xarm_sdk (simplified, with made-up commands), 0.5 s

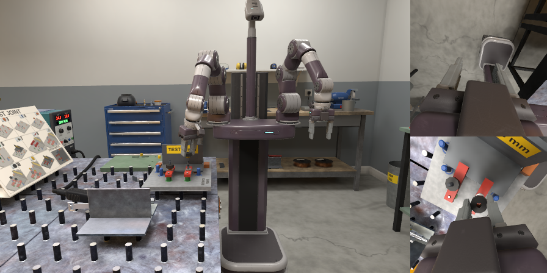R 405 -328 180, -20 -18 -96, -65 76 -1, 35. L 329 262 231, -1 0 -100, -3 -100 0, 65. Base. Camera 1570 -211 481, -98 -3 -19, -3 100 -2
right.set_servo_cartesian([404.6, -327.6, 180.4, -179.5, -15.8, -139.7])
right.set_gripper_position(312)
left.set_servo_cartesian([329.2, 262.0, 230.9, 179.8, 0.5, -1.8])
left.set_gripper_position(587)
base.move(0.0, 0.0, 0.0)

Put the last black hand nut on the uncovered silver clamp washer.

right.set_servo_cartesian([408.6, -326.2, 166.4, -179.9, -16.2, -139.6])
right.set_gripper_position(206)
left.set_servo_cartesian([329.0, 262.1, 230.9, 179.8, 0.5, -1.8])
base.move(0.0, -0.1, 0.0)
